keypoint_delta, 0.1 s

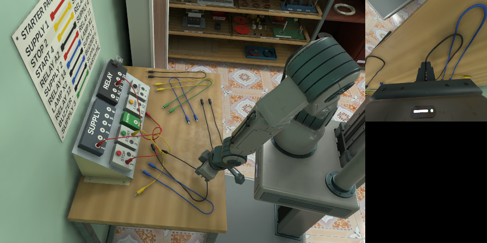R 108 858 489, -35 91 22, -54 0 -84, 2. Base. Camera 1692, 4 77 64, 100 -6 0

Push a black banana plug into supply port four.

R505502499542517468546517476 B500500500
